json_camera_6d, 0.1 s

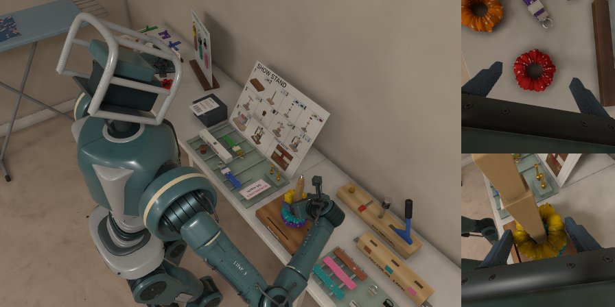R 220 155 1258, -27 -6 96, 93 -26 24, 83. L -313 -375 1830, -4 19 98, 100 -8 6, 110. Base. Camera 1932, -1 -69 -72
{"right": {"position": [0.220, 0.155, 1.258], "rotation": [-0.238, -0.963, -0.130, 0.933, -0.263, 0.244], "gripper": 0.083}, "left": {"position": [-0.313, -0.375, 1.830], "rotation": [-0.087, -0.979, 0.186, 0.995, -0.078, 0.056], "gripper": 0.110}, "base": [0.000, 0.000, 0.000]}

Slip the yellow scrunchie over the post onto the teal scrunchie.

{"right": {"position": [0.220, 0.161, 1.264], "rotation": [-0.239, -0.962, -0.128, 0.933, -0.265, 0.245], "gripper": 0.083}, "left": {"position": [-0.313, -0.375, 1.830], "rotation": [-0.087, -0.979, 0.186, 0.995, -0.078, 0.056], "gripper": 0.110}, "base": [0.000, 0.000, 0.000]}
